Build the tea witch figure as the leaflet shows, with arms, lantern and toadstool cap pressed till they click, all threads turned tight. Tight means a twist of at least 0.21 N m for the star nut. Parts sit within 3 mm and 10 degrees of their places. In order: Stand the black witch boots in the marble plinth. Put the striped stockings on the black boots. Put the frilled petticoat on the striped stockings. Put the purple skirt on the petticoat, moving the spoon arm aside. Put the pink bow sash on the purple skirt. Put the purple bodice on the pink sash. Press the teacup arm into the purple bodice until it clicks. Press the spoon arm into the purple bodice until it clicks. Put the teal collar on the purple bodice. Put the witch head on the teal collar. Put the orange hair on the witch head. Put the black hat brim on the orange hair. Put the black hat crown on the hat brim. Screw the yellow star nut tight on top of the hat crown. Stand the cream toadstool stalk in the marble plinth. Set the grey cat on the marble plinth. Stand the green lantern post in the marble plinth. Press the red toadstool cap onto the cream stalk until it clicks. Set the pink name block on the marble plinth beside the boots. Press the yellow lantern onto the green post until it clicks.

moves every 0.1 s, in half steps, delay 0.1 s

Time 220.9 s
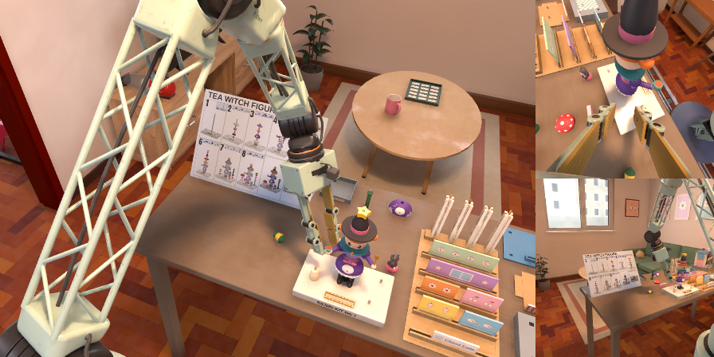C541 R548712430525590464419499442045e483542405

R603500518501534498500
R604500511500534496500
R604502507500532496500
R602502508500532496500
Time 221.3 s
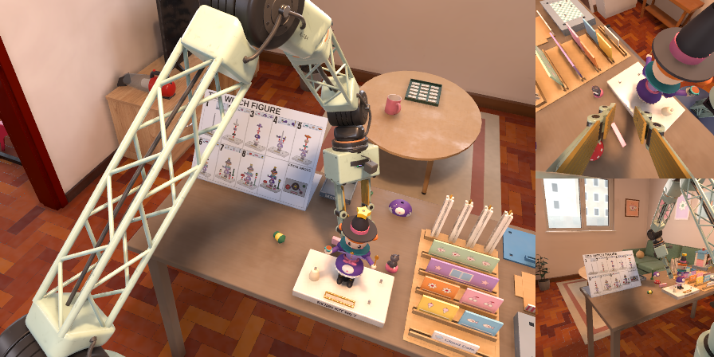C541 R570712435513590459406498466045e499554408

R598502506500530496500
R583502504500524496500
R562500501500518496500
R538502501500510496500
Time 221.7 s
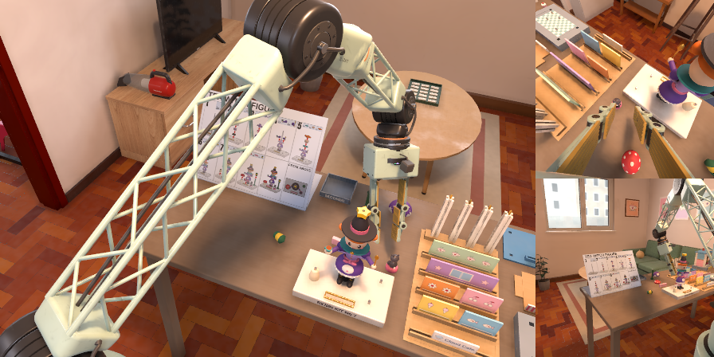C541 R590712436504590457401498488045e514567409

hold
R504502500499500497500
R500498500
hold
